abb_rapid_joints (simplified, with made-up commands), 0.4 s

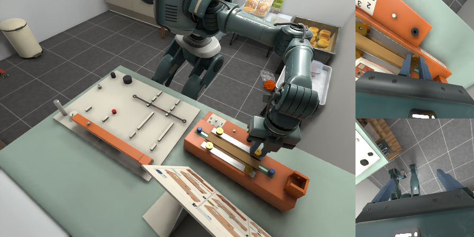R joints 147 49 -115 110 -50 97 -124, 357 -214 268, 0 0 -100, 0 -100 0, 110. L joints 68 98 -64 72 -88 95 11, 294 681 82, 0 0 -100, -58 81 0, 20. Torso joints 252. Base. Camera 649 726 561, -41 -46 -79, -77 64 2
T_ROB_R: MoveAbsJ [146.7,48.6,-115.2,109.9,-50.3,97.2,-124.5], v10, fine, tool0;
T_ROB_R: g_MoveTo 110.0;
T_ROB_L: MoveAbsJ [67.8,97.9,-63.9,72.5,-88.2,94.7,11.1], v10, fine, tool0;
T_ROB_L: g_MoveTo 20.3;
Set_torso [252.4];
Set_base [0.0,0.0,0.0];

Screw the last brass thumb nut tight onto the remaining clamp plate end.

T_ROB_L: MoveAbsJ [69.8,97.5,-65.4,72.2,-88.8,95.3,-41.4], v20, fine, tool0;
T_ROB_L: g_MoveTo 0.0;
Set_base [0.2,-0.1,0.0];
